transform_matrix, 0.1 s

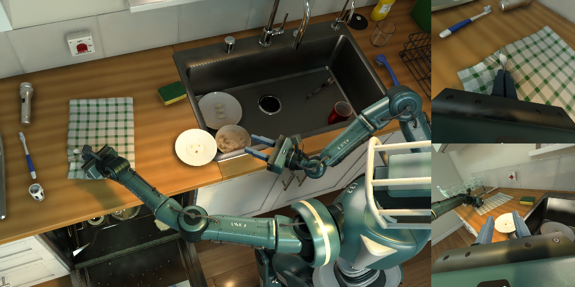R 374 253 1101, 70 69 -17, 70 -71 1, 40. L 569 757 929, 66 43 -62, 54 -84 -1, 2. Camera -150 671 2241, 43 -24 -87, -33 -94 9
right matrix: 0.116 0.705 0.700 0.374 0.129 -0.710 0.693 0.253 0.985 0.010 -0.174 1.101; gripper: 0.040
left matrix: 0.524 0.540 0.659 0.569 0.324 -0.842 0.432 0.757 0.788 -0.013 -0.616 0.929; gripper: 0.002

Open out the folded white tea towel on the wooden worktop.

right matrix: 0.116 0.705 0.700 0.375 0.129 -0.709 0.693 0.253 0.985 0.010 -0.174 1.101
left matrix: 0.526 0.540 0.658 0.569 0.324 -0.842 0.432 0.754 0.787 -0.014 -0.617 0.938; gripper: 0.000
